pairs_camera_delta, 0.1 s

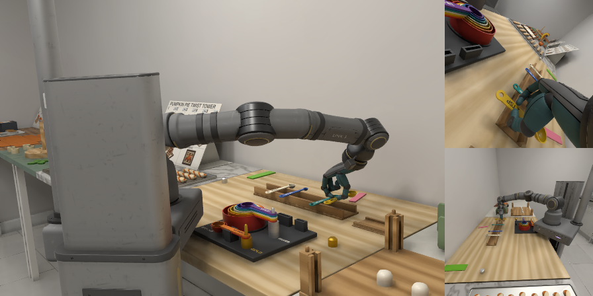R 306 140 1238, 6 98 18, -61 -11 78, 5, tips 15 25 91, 16 48 92, 6 38 53. Base. Camera 444, -6 -98 -19

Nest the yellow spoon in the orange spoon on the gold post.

position x=-1 y=-1 z=-4 rotation rx=+0.3 ry=+0.0 rz=-0.1 grip=-5 thumb thumb_x=+1 thumb_y=+6 thumb_z=-2 index index_x=+1 index_y=-5 index_z=-2 middle middle_x=+0 middle_y=+0 middle_z=+0 | base forward=-40 left=+10 turn_left=+0.0
